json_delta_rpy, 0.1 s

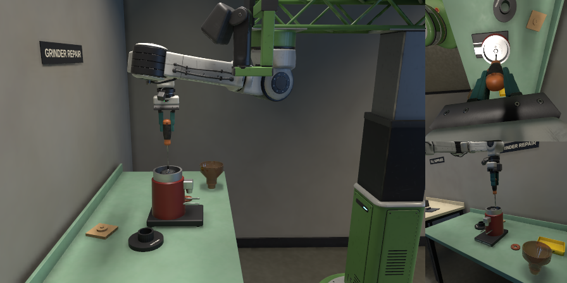R 678 -228 377, 0 0 -100, 100 9 0, 31. Base. Camera 541 1062 640, -3 -97 -24, -100 3 0

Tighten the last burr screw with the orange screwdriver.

{"arm": {"position": {"x": -0.3, "y": 0.0, "z": 0.0}, "rotation": {"roll": 0.1, "pitch": 0.0, "yaw": -11.5}, "grip": 0.23}}
